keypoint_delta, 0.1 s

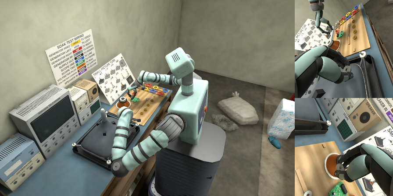R -114 947 1190, 1 100 0, -100 1 7, 15, tips 13 24 104, 20 52 105, 5 52 105. L -112 941 892, 0 100 1, 4 1 -100, 15, tips 13 -25 104, 20 -52 105, 6 -54 105. Base. Camera 1868, 0 63 78, 100 0 0

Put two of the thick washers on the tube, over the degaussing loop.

R475498484484500501514499499t501508499i499497499m501497499 L478500450502500514503501485t501494498i499503500m500503499 B500500500
